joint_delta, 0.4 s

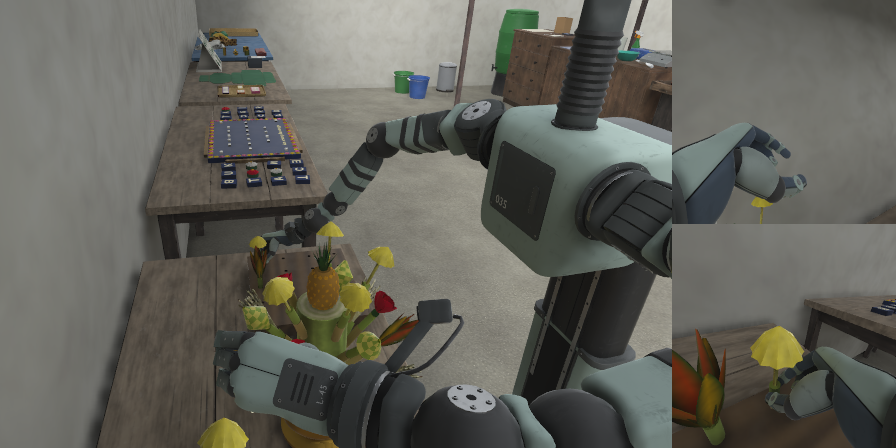R joints 56 64 58 62 -22 13 -9, 517 -526 776, 58 36 -73, 54 -84 0, 2, tips 13 28 104, 14 49 105, 5 37 60, -8 34 53. L joints 125 67 42 85 -15 -28 -32, 610 292 1213, 27 -82 -50, -87 2 -50, 16, tips 13 -19 104, 13 -59 105, 6 -36 62, -9 -33 55. Torso joints 797. Base. Camera 626 618 1513, -25 -85 -47, -96 26 3

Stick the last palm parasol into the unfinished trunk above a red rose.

R622642475671541456383498t501509497i501490497m500500496r500500497 L501501500502501500499501t500500500i500499500m500500500r500500499 B500500500
